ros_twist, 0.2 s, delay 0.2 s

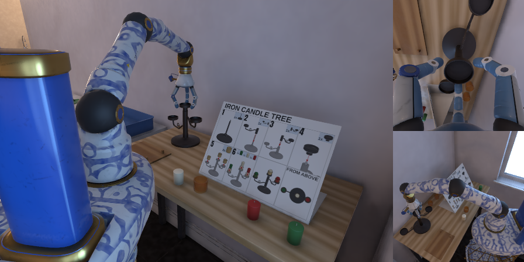R 637 -143 197, -1 1 -100, 49 -87 -1, 65, tips 0 -41 147, 35 20 146, -35 20 146. Base. Camera -481 -322 511, 92 10 -37, 11 -99 1

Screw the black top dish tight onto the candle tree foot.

twist: {linear: {x: 0.000, y: -0.003, z: 0.002}, angular: {x: 0.00, y: 0.00, z: 2.14}}
gripper: {position: 0.065}
thumb: {thumb_x: 0.000, thumb_y: 0.000, thumb_z: 0.000}
index: {index_x: 0.000, index_y: 0.000, index_z: 0.000}
middle: {middle_x: 0.000, middle_y: 0.000, middle_z: 0.000}
cmd_vel: {linear: {x: 0.000, y: 0.000}, angular: {z: 0.00}}
